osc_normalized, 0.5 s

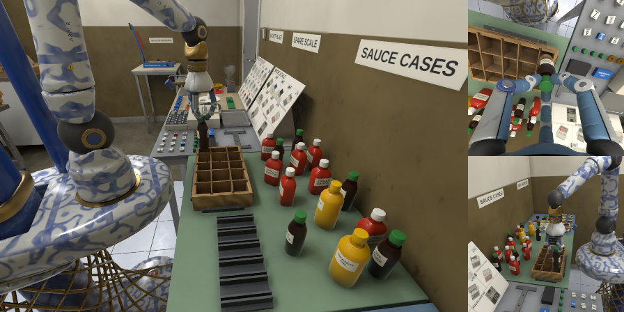R 370 112 195, 0 0 -100, 57 82 0, 18, tips 0 -17 146, 15 8 146, -15 9 146. Base. Camera 180 -561 465, 36 77 -53, 91 -42 0

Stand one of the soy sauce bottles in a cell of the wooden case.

[-0.003, -0.002, -0.217, 0.000, 0.000, 0.000, 0.95, 0.000, 0.000, 0.000, 0.000, 0.000, 0.000, 0.000, 0.000, 0.000, 0.000, 0.000, 0.000]
